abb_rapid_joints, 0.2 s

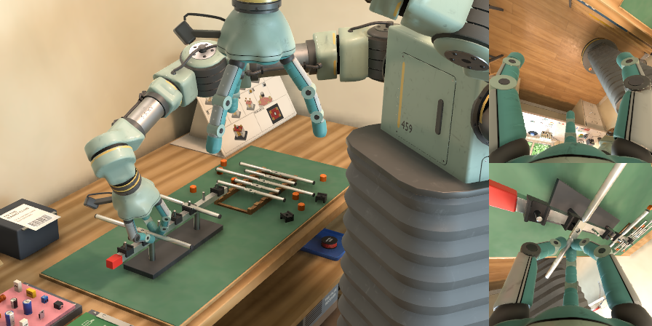R joints 86 27 -111 62 -122 118 -39, 519 -294 116, -40 -26 -88, -73 -49 48, 7, tips 0 -16 147, 7 6 147, -7 6 147. L joints 132 29 -109 67 -108 136 -103, 526 228 535, 0 0 -100, 0 -100 0, 142, tips 0 82 147, 71 -41 147, -71 -41 147. Torso joints 486. Base. Camera 911 1122 906, -35 -85 -40, -92 38 1
T_ROB_R: MoveAbsJ [86.0,26.8,-111.2,62.4,-121.8,118.5,-39.4], vmax, fine, tool0;
T_ROB_R: g_MoveTo 6.6;
T_ROB_R: Set_thumb [0.0,-15.6,146.8];
T_ROB_R: Set_index [7.5,5.5,147.1];
T_ROB_R: Set_middle [-7.0,5.7,147.2];
T_ROB_L: MoveAbsJ [132.0,28.6,-108.6,67.3,-108.4,135.7,-103.4], vmax, fine, tool0;
T_ROB_L: g_MoveTo 142.1;
T_ROB_L: Set_thumb [0.0,82.0,146.6];
T_ROB_L: Set_index [71.1,-41.0,146.5];
T_ROB_L: Set_middle [-71.1,-41.0,146.5];
Set_torso [486.3];
Set_base [0.0,0.0,0.0];

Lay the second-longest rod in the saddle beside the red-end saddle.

T_ROB_R: MoveAbsJ [85.8,26.8,-111.1,62.5,-121.8,118.2,-39.2], vmax, fine, tool0;
T_ROB_R: g_MoveTo 0.0;
T_ROB_R: Set_thumb [0.0,-5.1,141.6];
T_ROB_R: Set_index [4.3,-1.7,144.1];
T_ROB_R: Set_middle [-4.2,-1.6,144.5];
Set_base [-0.2,0.0,0.0];
